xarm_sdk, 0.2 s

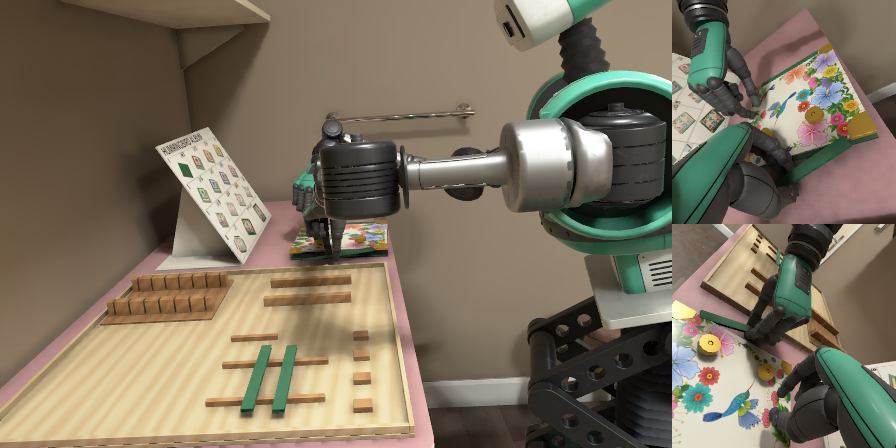R 631 -238 57, 12 11 -99, 2 99 11, 4, tips 15 33 124, 16 61 126, 7 43 74, -10 41 66, -21 39 60. L 556 -131 24, 2 -4 -100, -53 85 -4, 10, tips 15 -33 124, 23 -58 125, 6 -58 126, -10 -43 56, -22 -42 51. Base. Camera 183 928 385, 31 -91 -26, -95 -31 -7
right.set_servo_cartesian([631.0, -237.8, 57.1, 173.7, 6.7, 178.1])
right.set_gripper_position(37)
right.move_thumb(15.1, 32.8, 124.4)
right.move_index(15.9, 60.9, 125.7)
right.move_middle(6.6, 43.1, 73.8)
right.move_ring(-9.5, 40.5, 66.1)
right.move_little(-21.2, 39.5, 59.9)
left.set_servo_cartesian([556.1, -131.4, 24.1, -177.5, 0.0, -148.1])
left.set_gripper_position(91)
left.move_thumb(15.2, -33.0, 124.2)
left.move_index(23.3, -58.2, 125.5)
left.move_middle(6.4, -58.4, 125.5)
left.move_ring(-10.0, -42.5, 55.9)
left.move_little(-21.8, -41.6, 51.0)
base.move(0.0, 0.0, 0.0)

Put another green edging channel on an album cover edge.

right.set_servo_cartesian([631.0, -237.6, 57.3, 173.7, 6.7, 178.1])
right.set_gripper_position(36)
right.move_thumb(15.0, 32.7, 124.4)
right.move_index(15.8, 61.0, 125.7)
right.move_middle(6.6, 43.1, 73.9)
right.move_ring(-9.5, 40.6, 65.7)
right.move_little(-21.1, 39.5, 60.0)
left.set_servo_cartesian([555.6, -132.1, 23.6, -177.5, 0.0, -148.1])
left.set_gripper_position(0)
left.move_thumb(15.2, -39.0, 123.2)
left.move_index(22.6, -53.8, 124.1)
left.move_middle(6.4, -55.1, 124.3)
left.move_ring(-9.9, -42.5, 56.9)
left.move_little(-21.7, -41.6, 52.0)
base.move(0.0, 0.1, 0.0)
